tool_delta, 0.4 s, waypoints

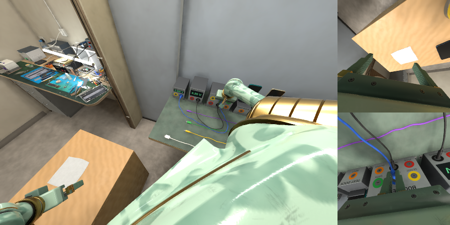R 359 559 541, 13 92 38, -94 -1 34, 10. L -398 516 30, -19 91 36, -88 1 -48, 110. Base. Head -40 51. Camera 660, 0 78 63, 100 0 0

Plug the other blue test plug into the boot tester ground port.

R495499501500500500490 L500500500 B500500500
